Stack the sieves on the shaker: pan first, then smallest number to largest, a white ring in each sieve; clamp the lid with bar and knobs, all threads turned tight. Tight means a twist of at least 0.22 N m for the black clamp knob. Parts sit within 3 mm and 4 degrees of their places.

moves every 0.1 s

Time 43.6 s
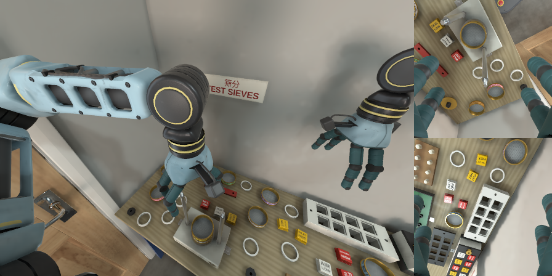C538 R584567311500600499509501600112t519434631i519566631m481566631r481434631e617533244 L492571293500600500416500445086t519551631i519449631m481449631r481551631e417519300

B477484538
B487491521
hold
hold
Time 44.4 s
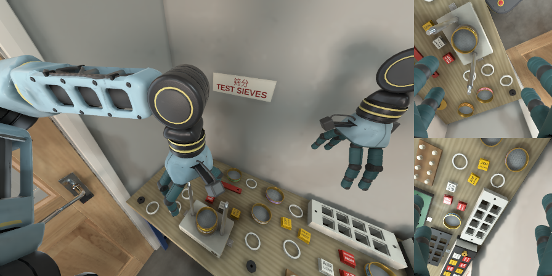C538 R584567311500600500509500600112t519434631i519566631m481566631r481434631e616533246 L492571293500600500416500445086t519551631i519449631m481449631r481551631e416520298

hold
hold
hold
hold
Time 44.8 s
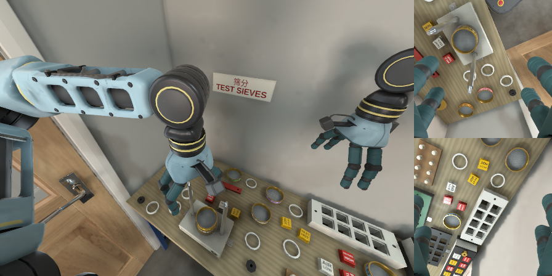C538 R584567312500600499509501600112t519434631i519566631m481566631r481434631e616533245 L492571294500600499416499445086t519551631i519449631m481449631r481551631e416520298

hold
hold
Le500493495
Le500482486
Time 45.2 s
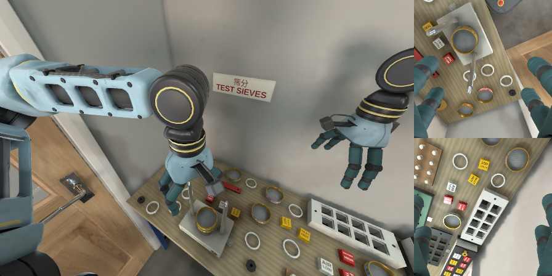C538 R584567312500600500509500600112t519434631i519566631m481566631r481434631e616533246 L492571294500600500416500445086t519551631i519449631m481449631r481551631e415519298

Le500473478
Le502470473
Le504470471
Le506471470
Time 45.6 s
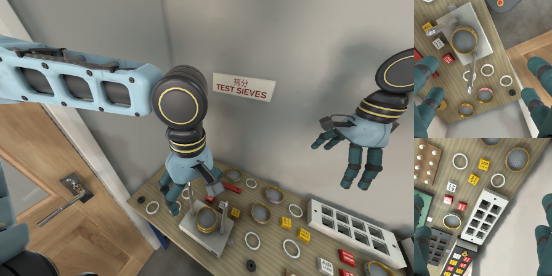C538 R584567312500600500509500600112t519434631i519566631m481566631r481434631e616533246 L492571294500600500416499445086t519551631i519449631m481449631r481551631e416509289

Le506478476
hold
hold
hold
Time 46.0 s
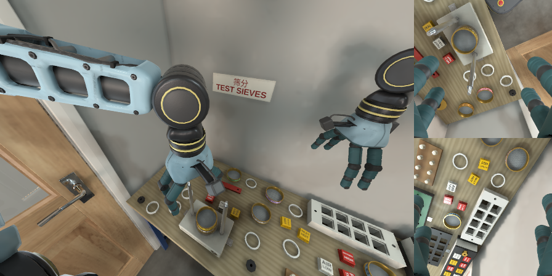C538 R584567312500600500509500600112t519434631i519566631m481566631r481434631e616533246 L492571294500600500416500445086t519551631i519449631m481449631r481551631e417503283

R506509494500498500500t500505500i500495500m500495500r500505500 L495500512499499499500t500495500i500504500m500504500r500496500e494511511
R515518487500495500500t500512500i500488500m500488500r500512500 L491500525497498498500t500488500i500511500m500511500r500489500e488523521
R524529481500492500500t500512500r500512500 L487500540495496497500t500488500i500511500m500511500r500489500e485531525
R529535478500490500500t500506500i500495500m500495500r500505500 L485500550495495496500t500488500i500511500m500511500r500489500
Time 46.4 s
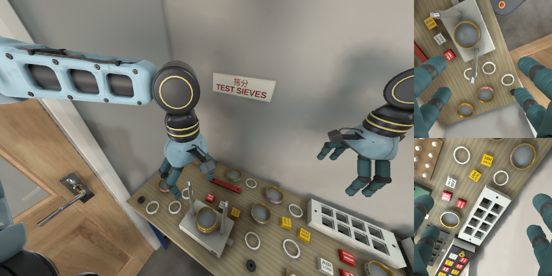C538 R590574307500600500502500600094t519446631i519556631m481556631r481445631e619537241 L489571304503600495418499443065t519540631i519458631m481458631r481542631e414510288

R533539475500488500500t500503501i500494501m500494501r500506501 L483500556494494496500t500488500i500511500m500511500r500489500
R535541473500487500500t500502500i500496500m500496500r500503500 L482501559494494495500t500488500i500511500m500512500r500489500
R536542472500486500500t500503501i500495501m500495501r500505501 L482504559493493494500t500488500i500512500m500512500r500488500e498518515
R536543472499485500500t500507500i500490501m500490501r500511501 L482509559493493494500t500488500i500512500m500512500r500488500e502517515
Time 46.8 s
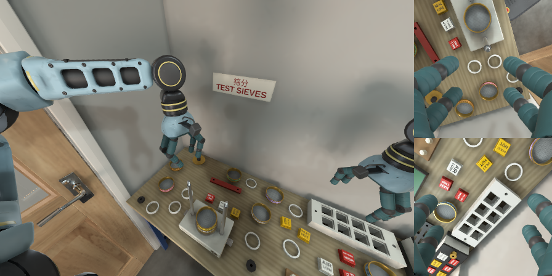C538 R603589298500600500486500599087t519448632i519551632m481551632r481449632e625546228 L483572325511598486423499437039t519526631i519470632m481471631r481529632e410518294

R536542473499485499500t500501499i500500499m500500499r500500499 L482519556493492494500t500488500i500513500m500513500r500487500
R536543473499484499500t500501500i500497500m500497500r500503500 L484530551493492493500t500489500i500513500m500513500r500487500e503529520
R536543473500484499500t500497500i500504499m500504499r500495499 L487543540494492493500t500495500i500512500m500511500r500489500
R536543472500484500500t500498499i500503499m500503499r500497499 L490553529494492492500t500496500i500506500m500506500r500494500
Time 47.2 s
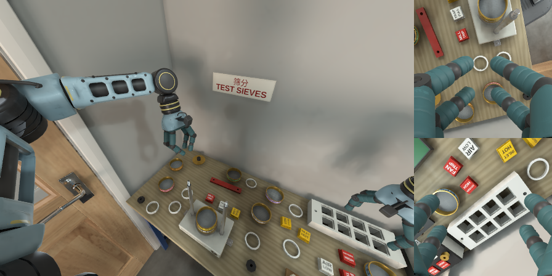C538 R616605289500600500466500594084t519449632i519549632m481549632r481451632e626553214 L478583341520595478429499430014t519514631i519485632m481485632r481515632e411527300

R536542472500484500500t500499499 L493559516494492492500i500503499m500503499r500496499
R536542472500485500500 L495562508494492492500t500493498i500508497m500508497r500492497
R536542473500485499500 L497564502494493492500t500499500i500502500m500502500r500498500
R536543473500485499500 L498564500494492491500
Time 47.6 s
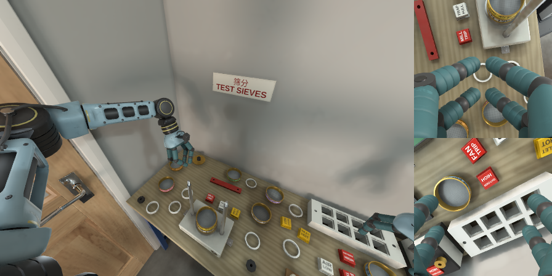C538 R630621279500600500449500586087t519449631i519551631m481551631r481449631e625557204 L477606345532591472436499423005t519510631i519489630m481489630r481511630e409539304

R535543473500485499500 L499564499494492491500i500498501m500498501r500502501
R533542475500486499500 L498564500494492491500
R526541479500488499500 L498563499495493492500
R519540485500490499500 L498562499495494492500
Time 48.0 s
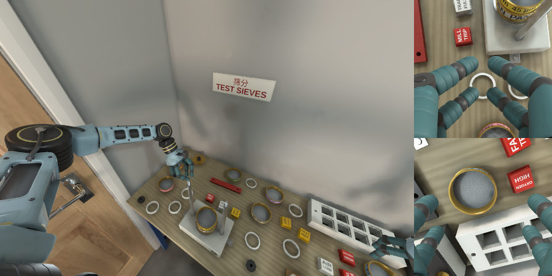C538 R641636271500600499435500576087t519449631i519551631m481551631r481449631e624558200 L477628345543584469443499418008t519512631i519488631m481488631r481512631e409552306

R510536491500493499500 L499556499496494493500e508532505
R505530495500494500500 L499550499497495494500e509529504
R501519498 L499541499498496495500e508526502
L499533499499497496500e506526500
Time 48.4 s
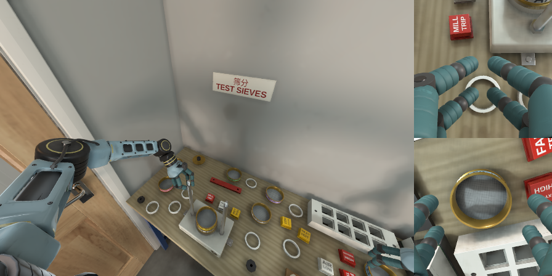C538 R643646269500600499430500572087t519449631i519551631m481551631r481449631e625559202 L477646345551580467447499415008t519512631i519488631m481488631r481512631e411562307

R499501499501500499500 L499520499
hold
hold
hold
hold
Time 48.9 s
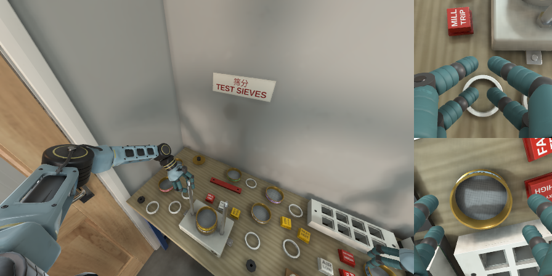C538 R643647269501600500430500572087t519449631i519551631m481551631r481449631e625559202 L477649345553579468448500414008t519512631i519488631m481488631r481512631e412567307

hold
hold
R498499500
hold
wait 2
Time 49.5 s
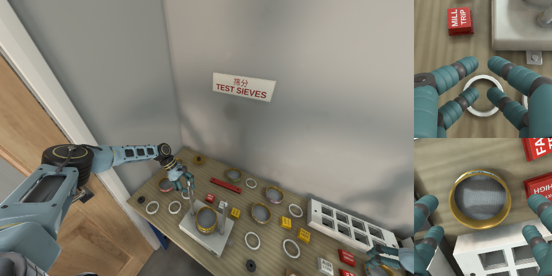C538 R643647270501600500430500572087t519449631i519551631m481551631r481449631e625559202 L477649345553579468448500414008t519512631i519488631m481488631r481512631e412567307

L499507499
L498515499
L499519499
L499518499
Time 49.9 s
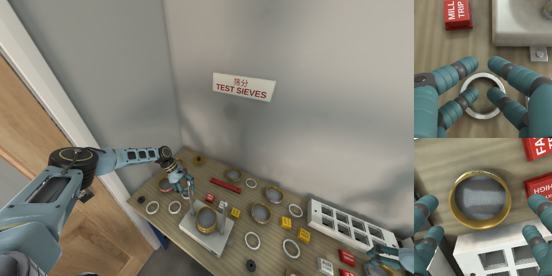C538 R643647270501600500430500572087t519449631i519551631m481551631r481449631e625559202 L477654345553579468448500414008t519512631i519488631m481488631r481512631e413569307

L499514499
L499511499
L499507499
hold
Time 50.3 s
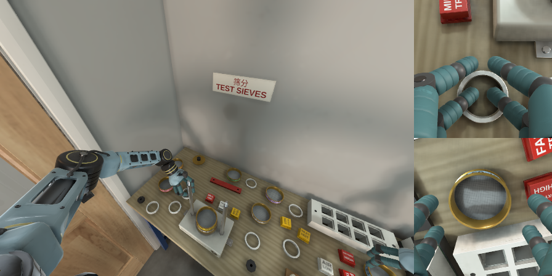C538 R643647270501600500430500572087t519449631i519551631m481551631r481449631e625559202 L477658345553579468448500414008t519512631i519488631m481488631r481512631e415572307

hold
hold
Lt500506500i500494500m500494500r500506500
Lt500510500i500491500m500488500r500512500
Lm500486500r500513500
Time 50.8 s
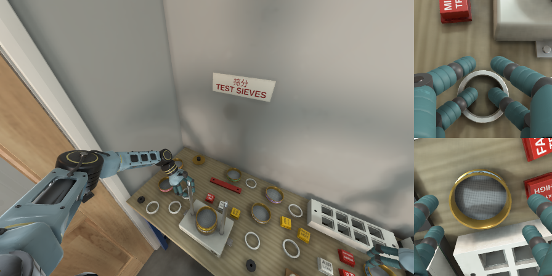C538 R643647270501600500430500572087t519449631i519551631m481551631r481449631e625559203 L477658345553579468448500414017t519517631i519484631m481485631r481515631e415572308

Lm500487500r500512500
Lm500487501r500513501
Lm500487502r500513502
L499499499r500513503
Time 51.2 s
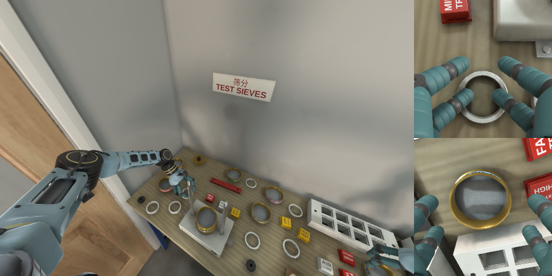C538 R643647270501600500430500572087t519449631i519551631m481551631r481449631e625559203 L477658345553579468448500414027t519522631i519479631m481482629r481518629e415572308

L499487499m500487503r500514503
L499473499m500486503r500515503
L500460499502505503500m500485504r500515503e492473501
L500454499504510506500r500516503
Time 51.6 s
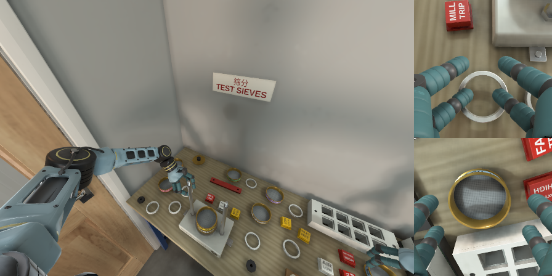C538 R643647270501600500430500572087t519449631i519551631m481551631r481449631e625559202 L477651345551580468447500415027t519522631i519479631m481482629r481518629e412567307

L501452499506515509500m500484504
L501456499507516510500m500483504r500517504
L500470499505512507500m500482504r500518504
L499485499m500481503
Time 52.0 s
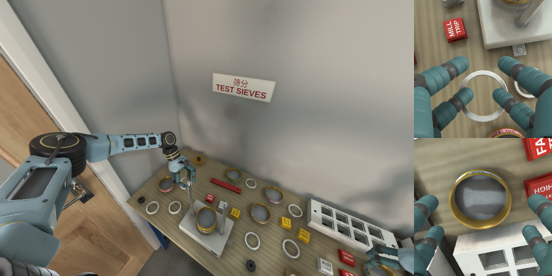C538 R643647270501600500430500572087t519449631i519551631m481551631r481449631e625559203 L477636345537587467434500425027t519522631i519479631m481482631r481518630e412558308

L499496499500502501500m500480503r500519503
Lm500479502r500520503
Lr500521503
L499498499501501500500m500478502
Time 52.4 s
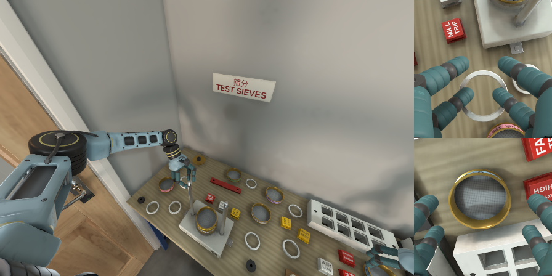C538 R643647270501600500430500572087t519449631i519551631m481551631r481449631e625559203 L477635345535587467432499427027t519522631i519479631m481482631r481519630e413557308

L499489499502504502500m500477502r500522503
L500478499504508504500m500476503
L500468499507512506500m500475502r500523502e506479503
L501462499509516507500m500474502r500524502
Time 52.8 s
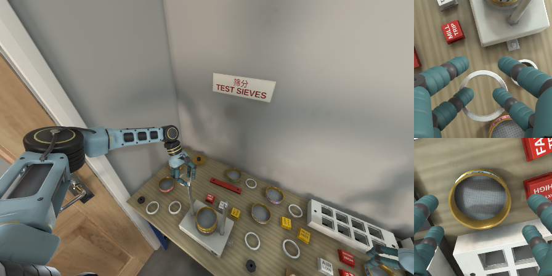C538 R643647270501600500430500572087t519449631i519551631m481551631r481449631e625559202 L477629345529590468426500432027t519522631i519479631m481482630r481519631e413553308

L501459499510518508500
L500458498510519508500m500473502r500525502
L500457498509520506500m500472502r500526502
L500457498508521505500m500471502r500527502e506477498
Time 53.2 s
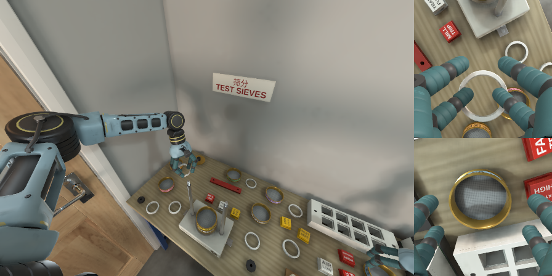C538 R643647270501600500430500572087t519449631i519551631m481551631r481449631e625559203 L477614345514596475413500451027t519522631i519479631m481482630r481518630e414544308

L500457498507521504500
L501458496506522503500m500470501r500528502
L503458493503523501500m500469501r500529502
L506459488500523500500m500468501
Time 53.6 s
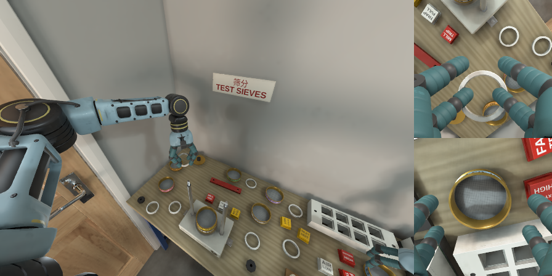C538 R643647270501600500430500572087t519449631i519551631m481551631r481449631e625559203 L478599344504598480403500477027t519522631i519479631m481482630r481518630e415537307

L509464482497523500500r500530502
L511469476494522500500m500467502r500531502e513487501
L514476472491521500500m500466501r500532501
L515482470489520501500
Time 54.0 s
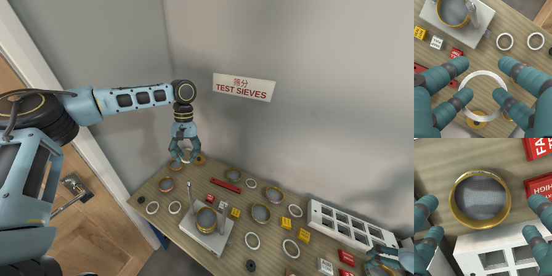C538 R643647270501600500430500572087t519449631i519551631m481551631r481449631e625559203 L482587336498597474400499504027t519522631i519479631m481482630r481518630e419533307

L516489468488520501500m500465501r500533501
L517494468487519502500m500464501r500534501
L517498467486518503500r500535501
L517500467485517504500m500463501r500536501
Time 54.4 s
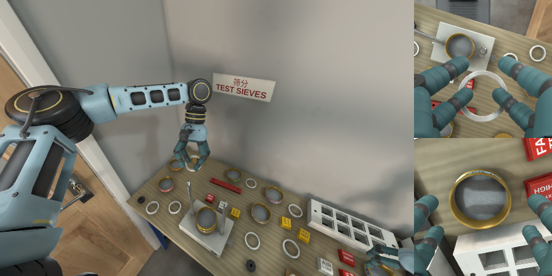C538 R643647270501600500430500572087t519449631i519551631m481551631r481449631e625559203 L488584325488592462404499528027t519522631i519479631m481482630r481518630e427533310

L517502466484517505500m500462501e532503507
L518505465485516506500m500462500r500537501
L518515465488513506500m500461500r500538500
L516528467491510505500m500460500r500539500
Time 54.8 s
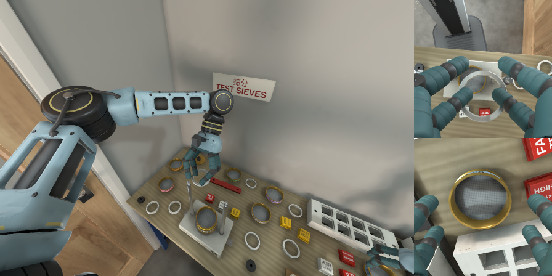C538 R643647270501600500430500572087t519449631i519551631m481551631r481449631e625559202 L494585312472582450412499547027t519522631i519479631m481481630r481518630e438534312

L511545476494506503500
L505557487m500459500r500540500e513526507
L500564495r500541500e509528506
L499565498m500458499r500542499e509529505
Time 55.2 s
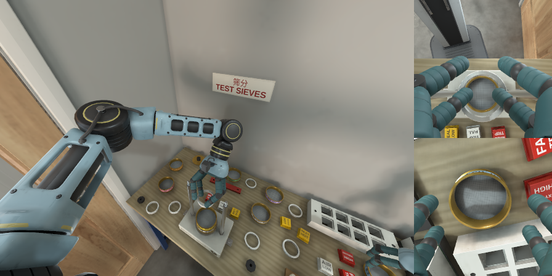C538 R643647270501600500430500572087t519449631i519551631m481551631r481449631e624559203 L497604306467578447415499552027t519522631i519479631m481481630r481518630e443543315

L499562498m500457499r500543499e509530504
L499556499e508527502
L498549499m500456499r500544499e508524501
L498543499501500499500m500455499r500545499e508520501
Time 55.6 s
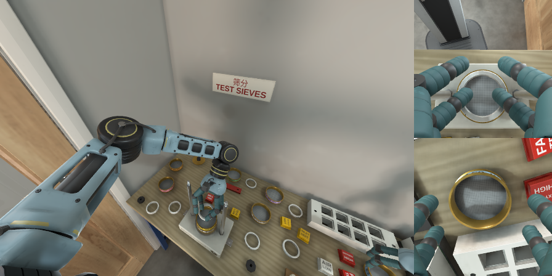C538 R643647270501600500430500572087t519449631i519551631m481551631r481449631e625559202 L497625306467578447414499552027t519522631i519479631m481481630r481518630e447553316

Re500499501 L498534499m500455498r500546498e507518500
L499527499m500454498r500547498e505514499
L499516500
L499507500m500453498r500548498
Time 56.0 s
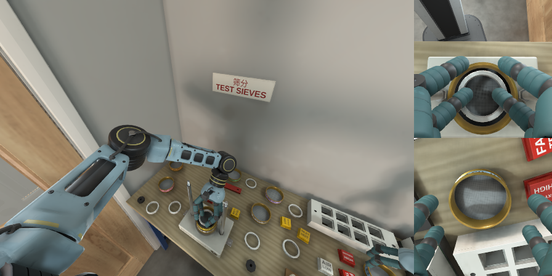C538 R643647270501600500430500572087t519449631i519551631m481551631r481449631e625559202 L497636306468578447414500552027t519522631i519479631m481481630r481518630e449559315

hold
hold
hold
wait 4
R501508499 L498501500
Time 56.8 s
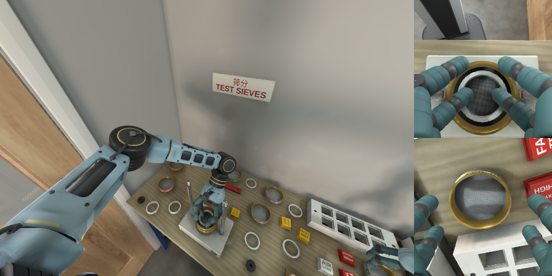C538 R643647270501600500430500572087t519449631i519551631m481551631r481449631e625559203 L497636306468579447414500552027t519522631i519479631m481481630r481518630e449559315

R502517498 L498504500
R502522498 L499506500
R501521499500500500500 L499507500
R500518499
